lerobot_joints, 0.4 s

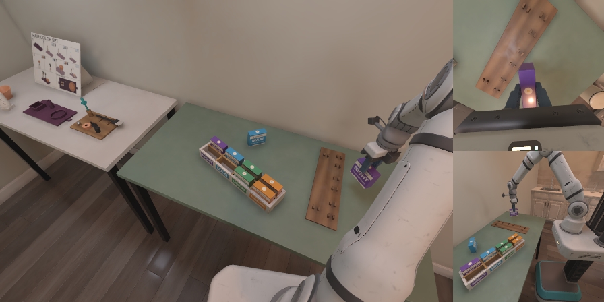R joints 28 34 100 0 45 -53, 544 -262 981, 1 0 -100, 41 -91 1, 29. Torso joints 558. Base. Camera 2 162 1588, 67 10 -74, 15 -99 0
{"j1.pos": 28.4, "j2.pos": 34.5, "j3.pos": 99.9, "j4.pos": 0.1, "j5.pos": 45.1, "j6.pos": -52.8, "grip.pos": 27, "t1.pos": 557.9, "forward.pos": 0.0, "left.pos": 0.0, "turn_left.pos": 0.0}

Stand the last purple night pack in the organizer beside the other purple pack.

{"j1.pos": 17.7, "j2.pos": 30.8, "j3.pos": 104.8, "j4.pos": 0.5, "j5.pos": 44.1, "j6.pos": -47.3, "grip.pos": 25, "t1.pos": 557.9, "forward.pos": 0.0, "left.pos": 0.0, "turn_left.pos": 0.0}
